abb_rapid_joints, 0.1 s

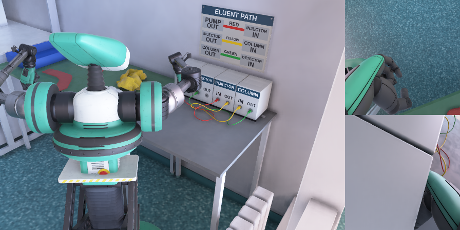R joints 103 39 -97 54 -104 96 -27, 657 -396 852, 38 9 -92, -65 -69 -33, 1, tips 16 36 105, 18 58 109, 7 45 63, -10 42 56, -22 41 51. L joints 91 65 -64 84 74 -104 165, 584 436 936, 57 -18 -80, 65 -49 58, 14, tips 17 -27 107, 17 -68 108, 7 -44 74, -10 -41 66, -21 -39 60. Torso joints 175. Base. Camera -956 -222 1677, 85 -5 -52, -5 -100 2
T_ROB_R: MoveAbsJ [103.4,39.1,-96.5,53.6,-104.0,95.6,-26.8], vmax, fine, tool0;
T_ROB_R: g_MoveTo 0.5;
T_ROB_R: Set_thumb [15.8,35.8,105.5];
T_ROB_R: Set_index [18.2,57.6,108.7];
T_ROB_R: Set_middle [6.8,44.9,62.7];
T_ROB_R: Set_ring [-10.0,42.4,56.1];
T_ROB_R: Set_little [-21.6,41.5,51.3];
T_ROB_L: MoveAbsJ [91.0,64.6,-64.1,83.9,73.5,-103.6,164.6], vmax, fine, tool0;
T_ROB_L: g_MoveTo 14.1;
T_ROB_L: Set_thumb [17.0,-26.6,106.7];
T_ROB_L: Set_index [17.3,-67.6,108.0];
T_ROB_L: Set_middle [6.6,-43.9,74.0];
T_ROB_L: Set_ring [-9.9,-40.7,66.1];
T_ROB_L: Set_little [-21.0,-39.2,59.8];
Set_torso [174.8];
Set_base [0.0,0.0,0.0];

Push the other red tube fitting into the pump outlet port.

T_ROB_R: MoveAbsJ [103.6,39.8,-96.5,55.1,-103.9,96.1,-26.3], vmax, fine, tool0;
T_ROB_R: g_MoveTo 2.8;
T_ROB_R: Set_thumb [15.8,33.8,105.5];
T_ROB_R: Set_index [18.2,59.6,108.7];
T_ROB_R: Set_middle [6.8,45.0,62.7];
T_ROB_R: Set_ring [-10.1,42.7,55.8];
T_ROB_R: Set_little [-21.0,40.6,52.1];
T_ROB_L: g_MoveTo 13.9;
T_ROB_L: Set_thumb [16.8,-26.8,106.9];
T_ROB_L: Set_index [17.1,-68.4,107.7];
T_ROB_L: Set_middle [6.6,-43.9,74.2];
T_ROB_L: Set_little [-21.6,-39.3,59.3];
